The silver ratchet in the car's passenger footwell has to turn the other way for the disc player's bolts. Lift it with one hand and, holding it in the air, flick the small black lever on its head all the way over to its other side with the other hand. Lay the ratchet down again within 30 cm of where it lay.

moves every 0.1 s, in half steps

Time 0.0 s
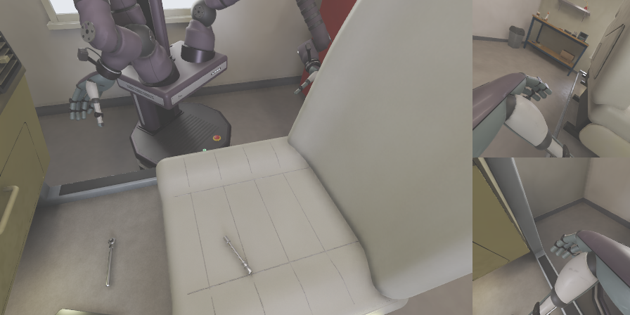C547 R397618395485578439415521548114t515476637i521609641m504609641r487610636l472611618e401507473 L586635462456546423414503551114t515524637i521391641m504391641r487390636l472389618e543545555

R499498502 L499498502
Lt508495502i500496499m500499500
Lt538472503i502482494m500491500r500495499l500499500
Lt566435490i503471487m500467495r498482496l497494496
Lt562402466i505460475m500458490r497466489l494487491
Lt519391447i504474482m500453478r495462483l489479483
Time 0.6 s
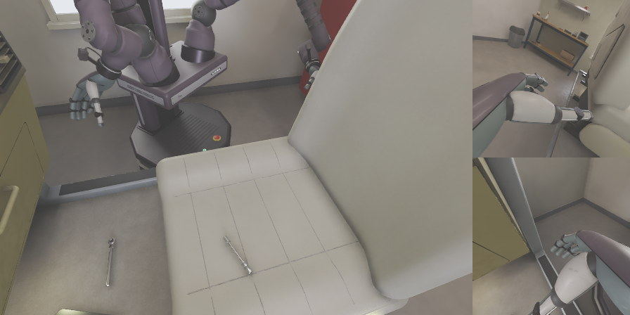C547 R397618395485578439415521548114t515476637i521609641m504609641r487610636l472611618e401507473 L586635462456546423414503551090t582465629i524361628m504360637r486371632l470386616e543545555

Lt484419455i502487490m500474484r496472483l489479481
Lt473457476i501491491m500486489r498486489l493489490
Lt486488494i499499499r499493493l497495495
Lt494507506i492528520m499524516r500510508l500501501
Lt492526514i489575534m500592521r503562525l502530516
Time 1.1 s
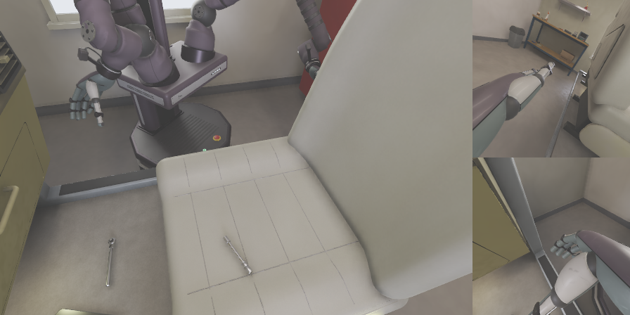C547 R397618395485578439415521548114t515476637i521609641m504609641r487610636l472611618e401507473 L586635462456546423414503551028t565386587i524350619m504337624r482344616l459368602e543545555

Lt480543513i490595526m502626479r507614499l511581509
Lt466553500i497578507m503600443r509608450l517595471
Lt468543492i500540496m503543441r507562436l515567448
Lt478527494i500512497l508522456
Lt491509495i500505498
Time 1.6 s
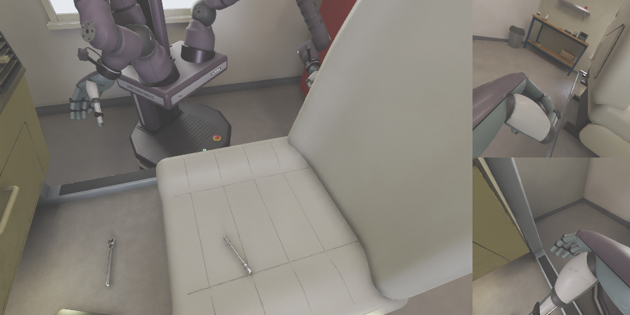C547 R397618395485578439415521548114t515476637i521609641m504609641r487610636l472611618e401507473 L586635462456546423414503551000t527449592i515451643m506465582r491468577l477470571e543545555

Lt495505498i500504498m500500498r500500494l501500494
Li500505498l500499495
Ri501500500r500488501l500497502 Li500504499
Ri502500500m501500500r501451491l498472508
Rm502500500r502429464l501433494
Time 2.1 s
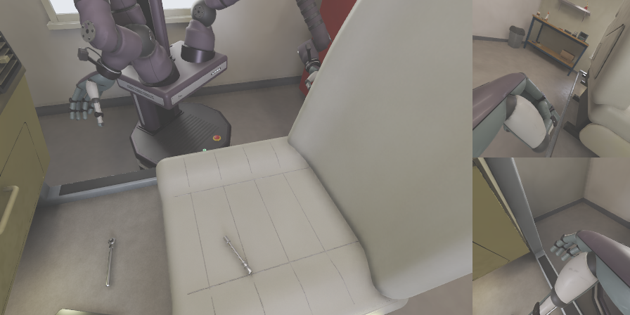C547 R397618395485578439415521548114t515476637i522609641m504609641r488593636l471604622e401507473 L586635462456546423414503551000t522453590i515457641m506465580r491468571l478468563e543545555

Ri502500500m502500500r504439438l505424460
Rr502472448l507452439
Rr502493470
Rr501499490l502502482
R498500499t500501500i500499500m500499500l501502494
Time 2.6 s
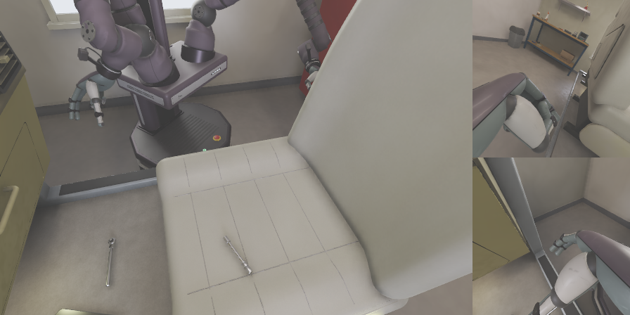C547 R397618395485578439415521548114t515475637i524609641m506609641r491532573l477531566e401507473 L586635462456546423414503551000t522453590i515457641m506465580r491468571l478468563e543545555

R503512495499496502500t500511502i500488500m500488500r500500498
R508532488500490509500t500513502 L498498499
R517556479498480517500t500515502i500489500m500488500
R523576471499472524500i500489500m500488500
R526584466497466528500i500488500m500488500 L490496493499502497500
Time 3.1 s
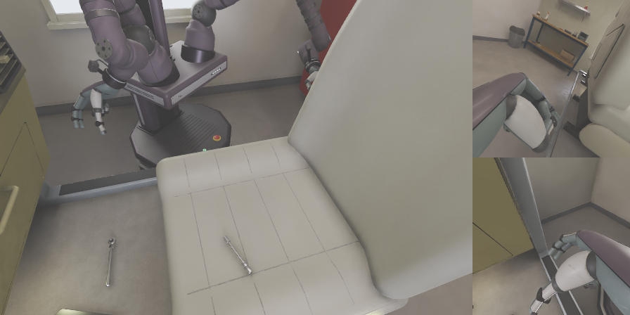C547 R399625392484576437410514540089t515491641i524594641m506594641r491532570l478532563e403509460 L586635462456546423414503551000t522453590i515457641m506465580r491468571l478468563e543545555

R527586464498462530500i500488500m500488500 L476494481498504495500
R524582465497460530500t500504498i500488500m500488500 L455490465496506489500
R521576466497460530500t500509499i500488500m500488500 L436486449495510484500
R519572467497460528500t500511500i500488500m500488500 L425482439493512479500
R514568467497460528500t500511500i500495500m500495500 L419480433493514479500
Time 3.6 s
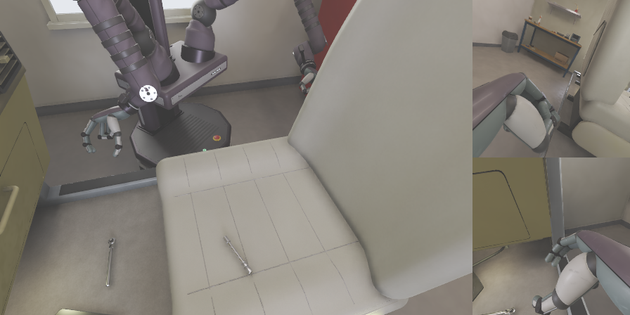C547 R404642385486573433401494514059t515501640i524575641m506575641r491532570l478532563e409522429 L577634455456548424417511555000t522453590i515457641m506465580r491468571l478468563e543544554

R511564468497460528500t500510500i500494500m500495500 L417480433493514479500
R509562469498460526500t500509500m500496500 L416480434493514479500
R509558469498460526500t500508500 L418482435493514479500
R507554468500460527500t500501500i500497499m500497499l500500499 L416482434493514479500
R504552469500458527500t500511499i499492498m500493498r500501497l500500497e520578441 L419484433493512479500
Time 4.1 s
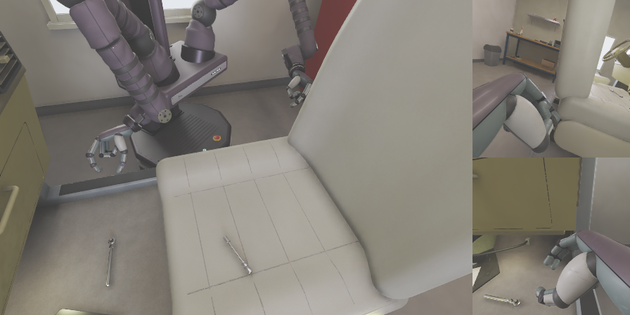C547 R406654378492571430403477488040t515513640i524569641m506568641r491532570l478532563e416539411 L561631442456551426425524561000t522453590i515457641m506465580r491468571l478468563e541543550

R502548470500458527500t500501500i499500500m501500500r500501500l500499500 L417482433493512479500
R502546470501458525500t500506499i500499500m500499500 L417482433494512477500
R502544470501458525500t500497500i501505501m500504501r500499502l500500502 L417482433494514477500
R501542467501458525500 L417482433494514477500
R500540469503458526500 L419484433495514479500
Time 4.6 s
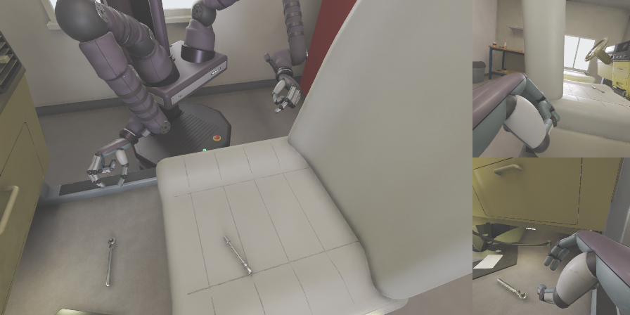C547 R407665370501571429419459457036t515517639i524568640m506568640r491532570l478532563e419552402 L543627427458555428437540567000t522453590i515457641m506465580r491468571l478468563e540543542

R498538468503460526500 L416484434495514479500
R498534468504460524500 L416484434493514479500
R496532467504458524500 L416482434493514479500
R496530467506458525500 L419484433493514479500
R494528466506458525500 L419484433493514479500
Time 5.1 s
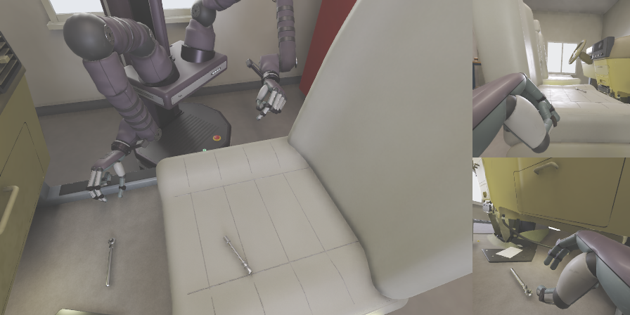C547 R407672364508574433441449437038t515516639i524569640m506568640r491532570l478532563e421560398 L528625414459558429449550570000t522453590i515457641m506465580r491468571l478468563e536543532

R495526464507458526500 L419484433493512479500
R494524463508458524500 L416484434493512479500
R493522465510460525500 L416484434494512477500
R491520464510460525500 L416484434494514477500
R492518462510460525500 L419484433494514477500
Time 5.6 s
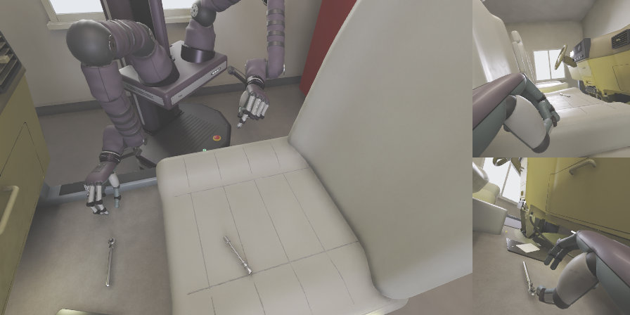C547 R406678357513579441472446421038t515516639i524569640m506568640r491532570l478532563e422563397 L511622400462561430465560572000t522453590i515457641m506465580r491468571l478468563e530544520

R492516462510460525500 L418484435493514479500
R493514461510460525500 L418484435493514479500
R493510461512460526500 L416486434493512479500
R491508460514460525500 L416486434493512479500
R491506464514466522500 L426488441494512481500e463516453
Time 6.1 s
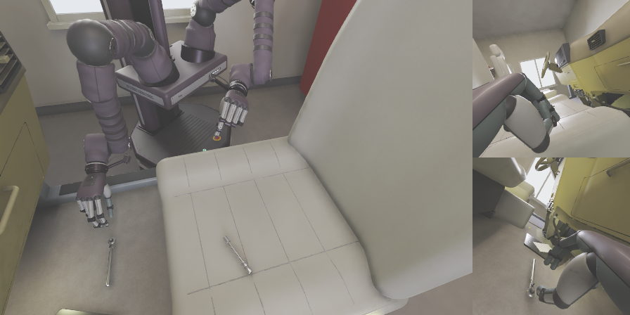C547 R405683348514587453509452413038t515516639i524569640m506568640r491532570l478532563e422562398 L492619385465563431484568571000t522453590i515457641m506465580r491468571l478468563e521545509

R492504471511472519500 L441488453495510484500e471514464
R495502482505482512500 L461492470
hold
hold
hold
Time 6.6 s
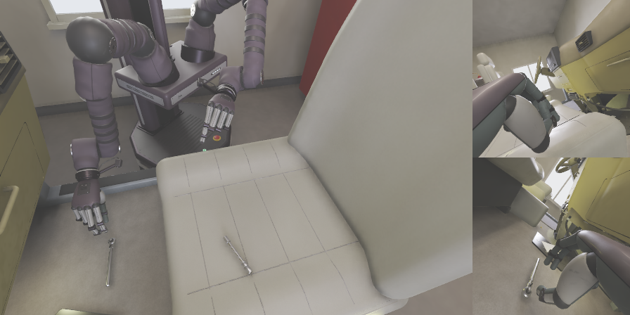C547 R404684344512590459525457413038t515516639i524569640m506568640r491532570l478532563e422561398 L484618378467564431492571570000t522453590i515457641m506465580r491468571l478468563e517547504

R499498502500500500500
hold
hold
L498496504
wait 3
R500498500 L500498504
R497506492
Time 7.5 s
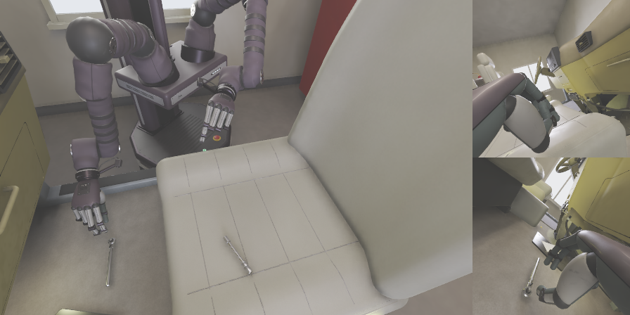C547 R404684344512591459525457413038t515516639i524569640m506568640r491532570l478532563e422561398 L484618378467564431492571570000t522453590i515457641m506465580r491468571l478468563e517547504

R492518480498502499500
R487536467496502503500
R484548456497502505500
R483554449498500504500
R484554447502498501500
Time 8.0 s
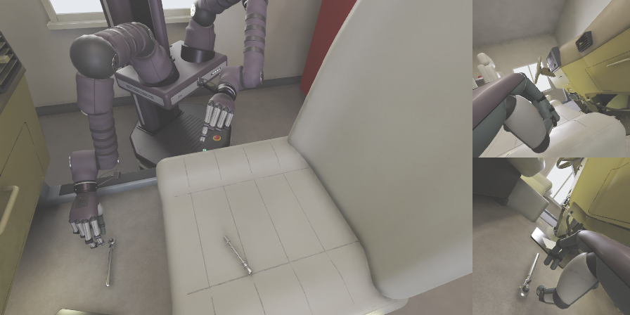C547 R401691337510590458525457413038t515516639i524569640m506568640r491532570l478532563e422570395 L484618379467564431492571570000t522453590i515457641m506465580r491468571l478468563e517547504

R486548460
R492540476503500499500
R495530491501500498500
R501522498
R511514505
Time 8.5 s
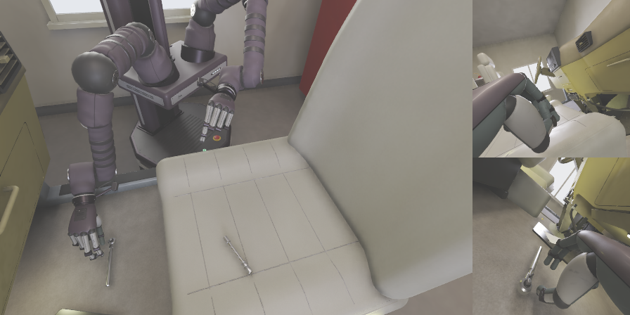C547 R400700332512591460525458413038t515516639i524569640m506568640r491532570l478532563e420579393 L484618379467564431492571570000t522453590i515457641m506465580r491468571l478468563e517547504

R526506511500496500500
R546500516500490500500
R560498518500484500500
R570498517502480501500
R572498513504480502500
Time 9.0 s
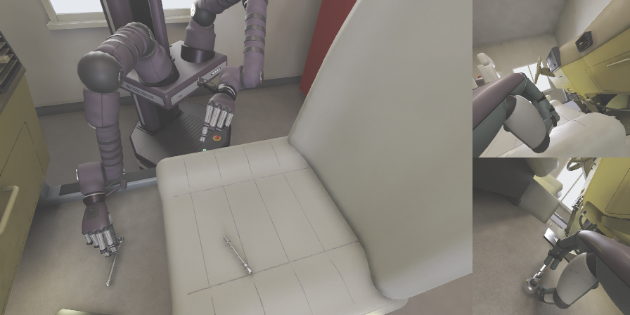C547 R410701335515591461533459415038t515516639i524569640m506568640r491532570l478532563e423578393 L484618379467564431492571570000t522453590i515457641m506465580r491468571l478468563e517547504

R575498506504480502500
R575498501505480503500
R576498495505478503500
R575498488507478504500
R574498481509478504500
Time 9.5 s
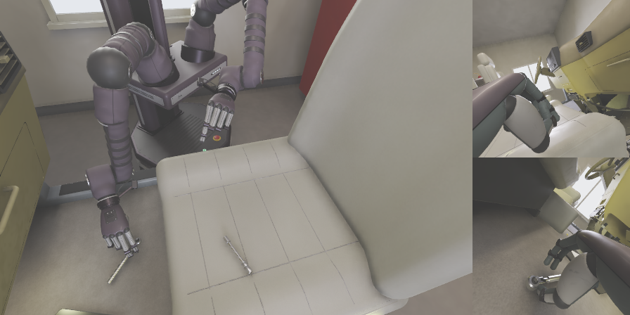C547 R426701334518593468546463419038t515516639i524569640m506568640r491532570l478532563e429576394 L484618379467564431492571570000t522453590i515457641m506465580r491468571l478468563e517547504

R572498475509480504500t500499501
R569500469510480507500
R566500466510480507500
R553500468508484506500
R539500475508488506500
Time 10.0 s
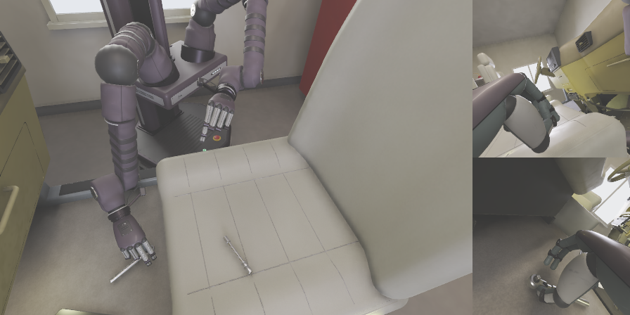C547 R438701329517596476558471424039t514514640i524569640m506568640r491532570l478532563e433575395 L484618379467564431492571570000t522453590i515457641m506465580r491468571l478468563e517547504

R515494478510492507500
R493490479516496512500t501501499
R469488469524498519500t501508498i499497499m500497499r500501499l500500499e491492500
R452488461529500523500t501515497i499493498m500494498r500500496l500500497 L499496502
R452494461527500522500t501523495i498489497m500489496r500500496
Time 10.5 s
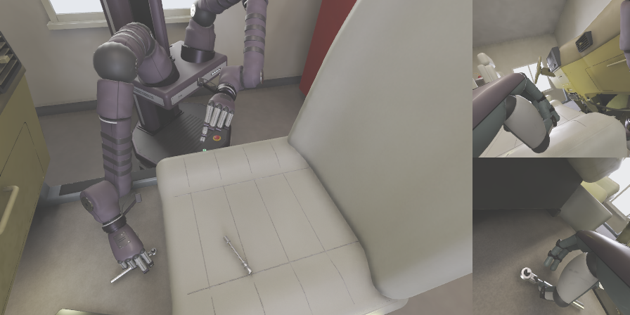C547 R435701323507599492563490423024t516525638i523564639m506564639r491532568l478532561e433573395 L484618379467564431492571570000t522453590i515457641m506465580r491468571l478468563e517547504

R460496469522502520500t499500501i500497501m500497501r500500501l500500501
R478498482t500497501i500502501m500501501
R490498493505500507500t499488503i501503502m500503503
Rt500495501
hold
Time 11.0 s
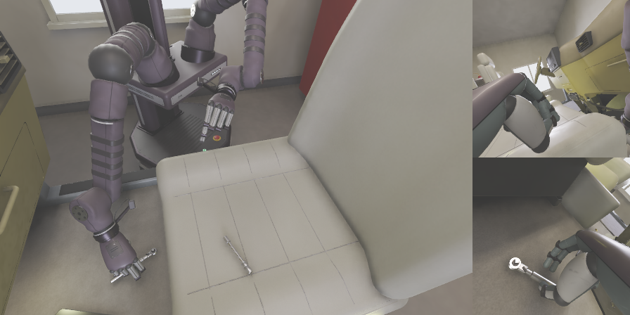C547 R431701320500600500563500422026t515522639i523563640m506563641r491532570l478532563e430574395 L484618379467564431492571570000t522453590i515457641m506465580r491468571l478468563e517547504

hold
hold
hold
R499496502
R501494503
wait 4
R500498504
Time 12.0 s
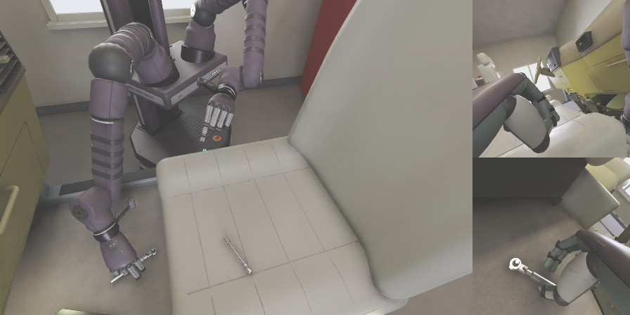C547 R431701320500600500563500422026t515522639i523563640m506563641r491532570l478532563e430574395 L484618379467564431492571570000t522453590i515457641m506465580r491468571l478468563e517547504

R501500507
R504500511500498500500
R505502513498496499500
R505504512
R503508508
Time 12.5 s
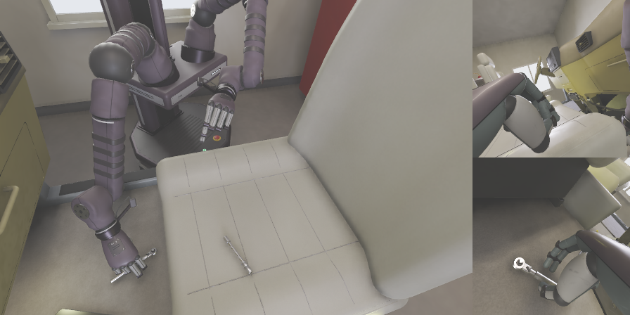C547 R431701322500600500564500423026t515522639i523563640m506563641r491532570l478532563e431574395 L484618379467564431492571570000t522453590i515457641m506465580r491468571l478468563e517547504

R502510505
R501512503
R499512502
R499512502
R499512502
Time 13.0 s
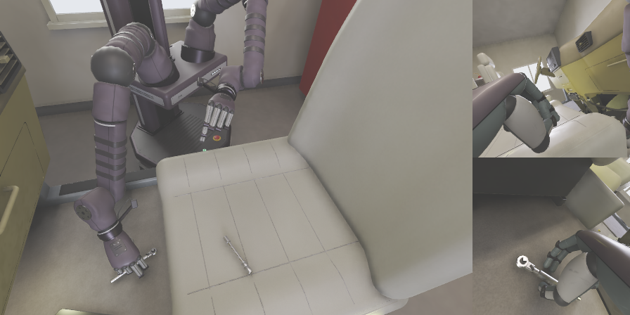C547 R432704322500600499564500423026t515522639i523563640m506563641r491532570l478532563e431576395 L484618379467564431492571570000t522453590i515457641m506465580r491468571l478468563e517547504

R501498503
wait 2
Rt500500501
hold
R499498502
hold
R499500502t500499500
R499502502t500506500i500496500m500495500
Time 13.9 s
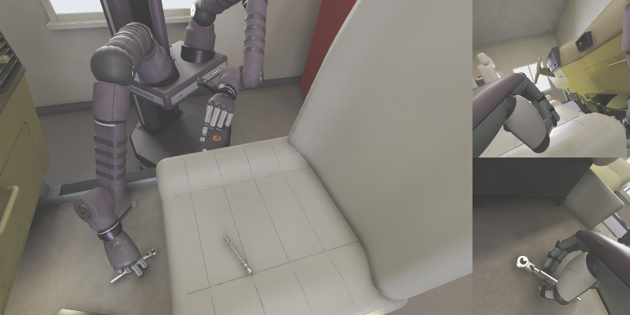C547 R432704322500600500564500423026t515522640i523563640m506563641r491532570l478532563e431575395 L484618379467564431492571570000t522453590i515457641m506465580r491468571l478468563e517547504

hold
Ri500496500m500495500
Rt500507499i500496500m500495500
Rt500506499i500496500m500495500
Rt500506499i500496500m500495500
